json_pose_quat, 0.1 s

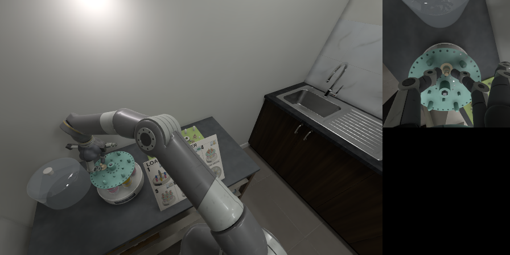R 463 616 214, 1 9 -100, 100 -5 1, 20, tips 0 -22 176, 30 119 162, 0 21 178, -30 122 159. Base. Camera 22 155 905, 71 -1 -70, -2 -100 0
{"arm": {"position": [0.463, 0.616, 0.214], "rotation": [0.029, -0.725, -0.687, -0.035], "gripper": 0.020, "thumb": [0.000, -0.022, 0.176], "index": [0.030, 0.119, 0.162], "middle": [0.000, 0.021, 0.178], "ring": [-0.030, 0.122, 0.159]}, "base": [0.000, 0.000, 0.000]}

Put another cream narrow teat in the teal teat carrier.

{"arm": {"position": [0.463, 0.615, 0.218], "gripper": 0.021, "thumb": [0.000, -0.023, 0.176], "index": [0.030, 0.124, 0.158], "ring": [-0.030, 0.123, 0.158]}}
